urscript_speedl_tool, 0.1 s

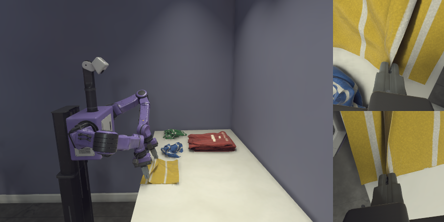R -130 611 1129, 22 98 -1, 98 -22 -2, 2. L -92 615 1394, 36 93 -1, -93 36 2, 2. Base. Camera 1456, -1 21 98, 100 3 0

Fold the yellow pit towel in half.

speedl(in_tool([0.001, -0.039, 0.024, -0.05, -0.02, 0.03]), a=5) # right
rq_move(255) # right
speedl(in_tool([0.000, 0.038, 0.015, 0.10, 0.03, 0.04]), a=5) # left
rq_move(249) # left
set_base([0.000, 0.000, 0.00])
